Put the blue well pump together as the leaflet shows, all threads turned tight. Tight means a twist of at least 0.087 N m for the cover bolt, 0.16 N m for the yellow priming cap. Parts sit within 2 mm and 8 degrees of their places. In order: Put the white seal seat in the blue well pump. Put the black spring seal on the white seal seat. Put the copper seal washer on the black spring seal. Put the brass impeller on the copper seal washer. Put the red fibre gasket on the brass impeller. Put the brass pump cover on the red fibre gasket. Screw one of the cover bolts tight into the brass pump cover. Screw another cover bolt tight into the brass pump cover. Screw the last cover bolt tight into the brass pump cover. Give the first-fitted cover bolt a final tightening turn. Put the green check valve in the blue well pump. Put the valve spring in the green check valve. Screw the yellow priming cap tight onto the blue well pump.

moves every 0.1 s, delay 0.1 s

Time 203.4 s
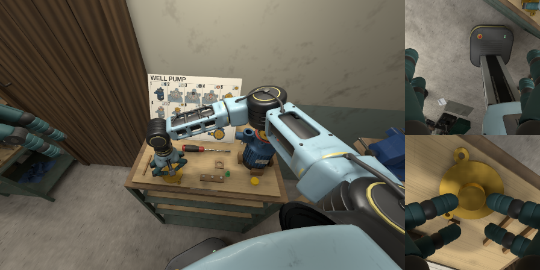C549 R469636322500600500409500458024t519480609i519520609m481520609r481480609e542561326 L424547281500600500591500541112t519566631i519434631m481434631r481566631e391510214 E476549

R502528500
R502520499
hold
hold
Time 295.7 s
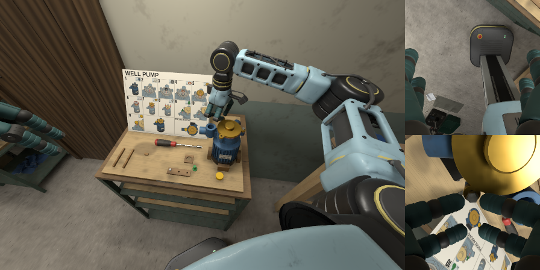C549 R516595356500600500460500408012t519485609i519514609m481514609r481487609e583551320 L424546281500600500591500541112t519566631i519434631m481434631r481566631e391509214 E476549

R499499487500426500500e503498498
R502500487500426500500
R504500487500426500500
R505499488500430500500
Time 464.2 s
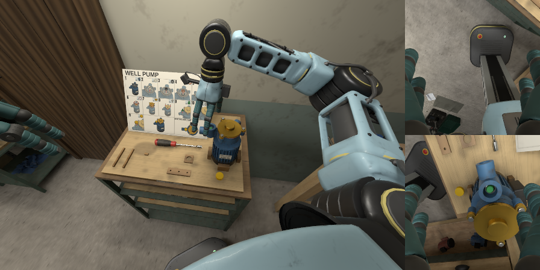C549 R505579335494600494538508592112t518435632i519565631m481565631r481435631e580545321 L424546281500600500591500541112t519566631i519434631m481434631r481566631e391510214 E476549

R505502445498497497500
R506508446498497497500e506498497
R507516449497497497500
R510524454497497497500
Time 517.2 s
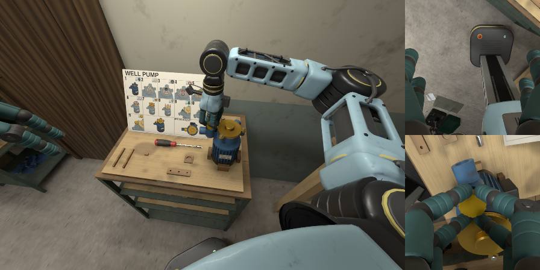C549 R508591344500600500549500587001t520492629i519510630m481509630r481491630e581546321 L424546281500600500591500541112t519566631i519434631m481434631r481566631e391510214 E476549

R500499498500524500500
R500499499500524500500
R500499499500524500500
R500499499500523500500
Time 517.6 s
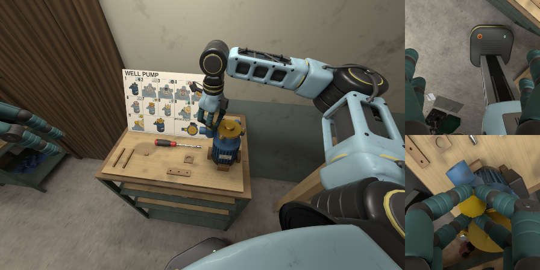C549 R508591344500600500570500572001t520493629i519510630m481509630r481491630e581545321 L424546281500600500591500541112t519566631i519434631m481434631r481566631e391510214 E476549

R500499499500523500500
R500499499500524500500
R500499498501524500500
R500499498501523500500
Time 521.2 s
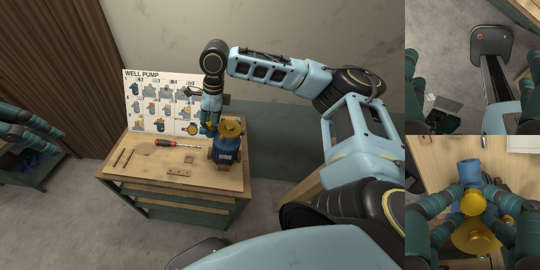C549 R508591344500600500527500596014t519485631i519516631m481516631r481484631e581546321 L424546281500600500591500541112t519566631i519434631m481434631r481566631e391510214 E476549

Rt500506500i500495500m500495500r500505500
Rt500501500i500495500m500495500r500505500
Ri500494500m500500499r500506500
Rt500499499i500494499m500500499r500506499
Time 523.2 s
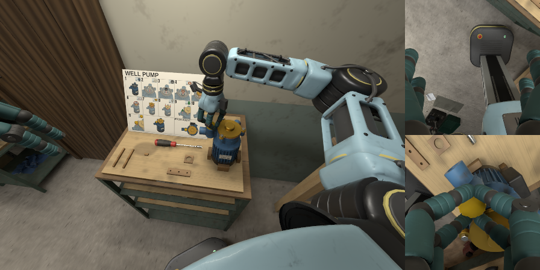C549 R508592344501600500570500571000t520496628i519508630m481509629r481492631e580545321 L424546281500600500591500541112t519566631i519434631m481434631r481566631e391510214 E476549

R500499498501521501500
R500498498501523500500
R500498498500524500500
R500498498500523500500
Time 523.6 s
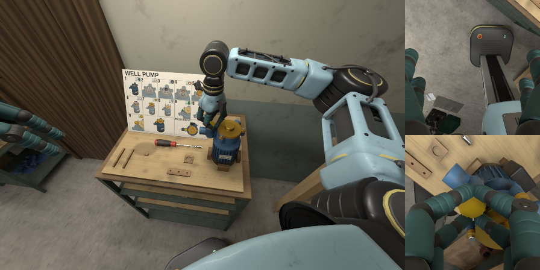C549 R508592344500600500584500555000t520496628i519507630m481509629r481492631e581545321 L424546281500600500591500541112t519566631i519434631m481434631r481566631e391510214 E476549

R500498498500517500500
hold
hold
hold
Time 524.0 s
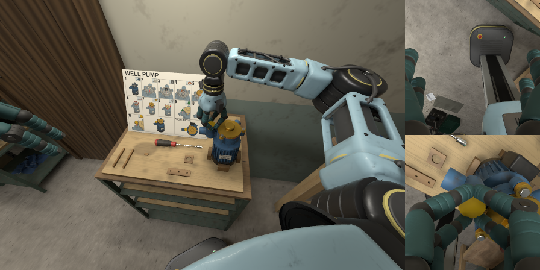C549 R508592344500600500592500540000t520495628i519507630m481509629r481492631e581545320 L424546281500600500591500541112t519566631i519434631m481434631r481566631e391510214 E476549

hold
R500499498500500500500
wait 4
Rt499514493i500472482m500474484r500529481
Rt499508495i500479487m500480489r500522486
Rt499494500i500498496m500497497r500503496
Rt499482503i500515500m500513501r500486500
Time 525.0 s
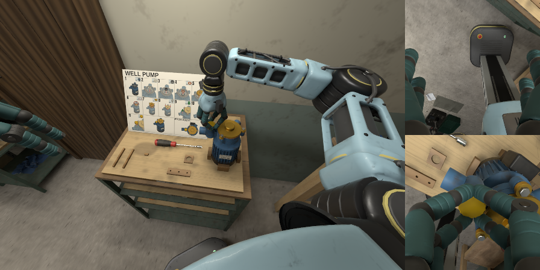C549 R508592344500600499592500540000t520495628i519507630m481510630r481492631e581545321 L424546281500600500591500541112t519566631i519434631m481434631r481566631e391510214 E476549

Rt499480503i500519501m500516501r500482500
Rt499480503i500521502m500517502r500481501
Rt499492501m500515502
Rt499499500i500504500m500510501r500496500
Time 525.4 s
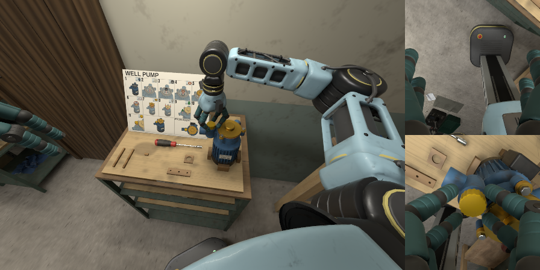C549 R508591344500600500592500540036t519473631i519525631m481524630r481475631e581545321 L424546281500600500591500541112t519566631i519434631m481434631r481566631e391510215 E476549

Ri500499500m500507501r500501500
hold
Rm500503501
Rm500502501
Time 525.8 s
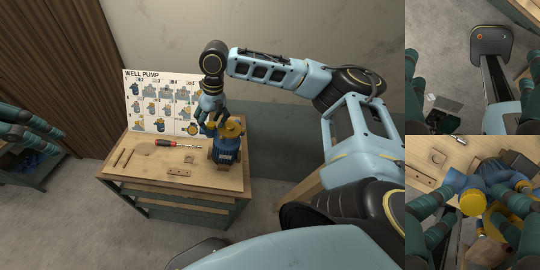C549 R508591344501600500592500539036t518474631i519526631m481529631r481474631e580545321 L424546281500600500591500541112t519566631i519434631m481434631r481566631e391510215 E476549

Rm500501501
Rm500500501
hold
R501492499m500499500
R501482499
R503471494m500498500
R506464487m500497499
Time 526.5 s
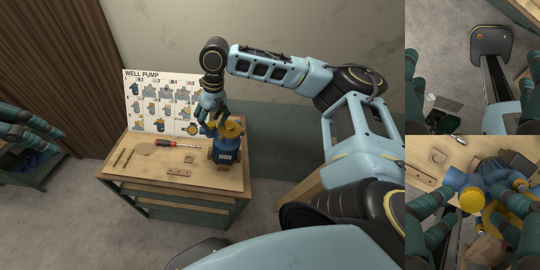C549 R509587344500600499592500539036t518474631i519526631m481528631r481474631e580544321 L424546281500600500591500541112t519566631i519434631m481434631r481566631e391510214 E476549

R511458478
R514454472m500498500
R515459472
R513468476
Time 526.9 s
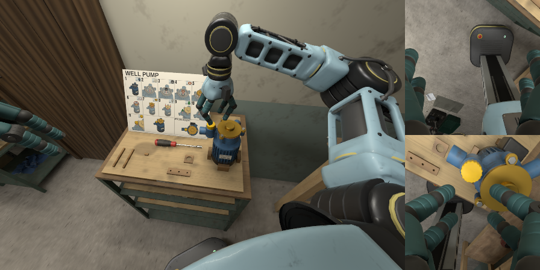C549 R512574337500600500592500539036t518474631i519526631m481526631r481474631e583540319 L424546281500600500591500541112t519566631i519434631m481434631r481566631e391510215 E476549

R508480484
hold
R502495496
hold
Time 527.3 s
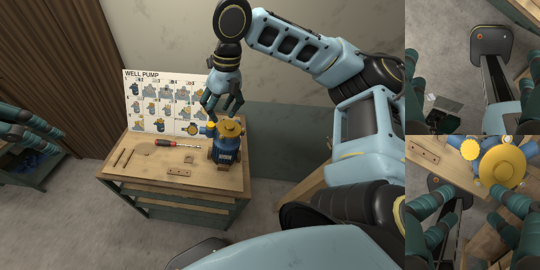C549 R514569333500600500592500539036t518474631i519526631m481525631r481474631e585539318 L424546281500600500591500541112t519566631i519434631m481434631r481566631e391510215 E476549

R501499498
hold
hold
hold
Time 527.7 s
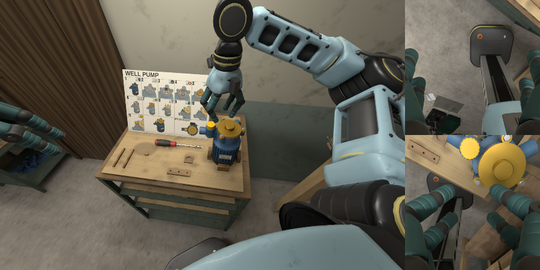C549 R514569333500600500592500539036t518474631i519526631m481525631r481474631e585539318 L424546281500600500591500541112t519566631i519434631m481434631r481566631e391510215 E476549

hold
hold
hold
hold
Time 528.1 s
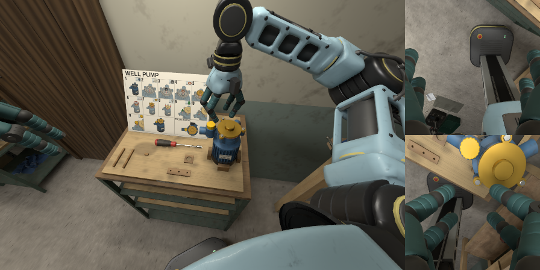C549 R514569333500600499592500539036t518474631i519526631m481525631r481474631e585539318 L424546281500600500591500541112t519566631i519434631m481434631r481566631e391510215 E476549

done
